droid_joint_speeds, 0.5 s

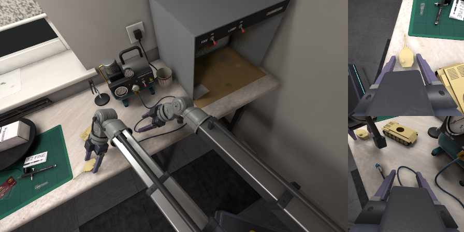R joints -56 194 236 39 -56 -55, 481 702 41, -13 75 -65, 99 16 0, 58. L joints 59 123 167 -43 -90 90, 261 847 19, -59 34 -74, 50 86 0, 58. Torso joints 486. Camera 214 425 646, 47 22 -85, 29 -95 -8

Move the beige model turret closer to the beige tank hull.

[0.00, 0.000, 0.000, 0.00, 0.00, 0.00, 0.27, 0.00, 0.000, 0.000, 0.01, 0.00, 0.00, 0.45, 0.000]
